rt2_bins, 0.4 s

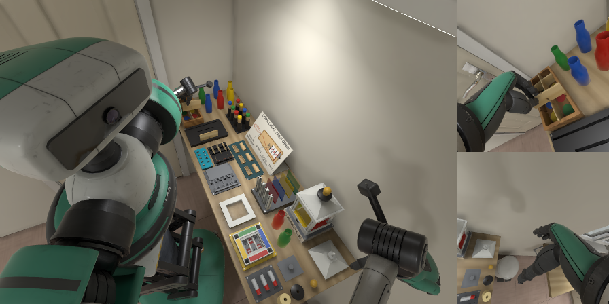R 577 -132 384, 0 0 -100, 100 0 0, 96, tips 15 -12 123, 21 106 124, 4 106 125, -13 107 122, -28 104 102. L 16 681 135, -10 8 -99, 41 -90 -11, 0, tips 15 -42 124, 24 -53 126, 6 -54 125, -10 -41 57, -22 -41 52. Base. Camera 254 -248 894, -1 62 -78, 100 3 1

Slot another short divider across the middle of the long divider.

0 128 128 128 128 128 128 0 128 128 128 128 128 128 128 128 128 128 128 128 128 128 128 106 158 124 128 132 128 254 128 128 128 128 129 127 128 128 128 127 127 127 128 128 128 128 128 128
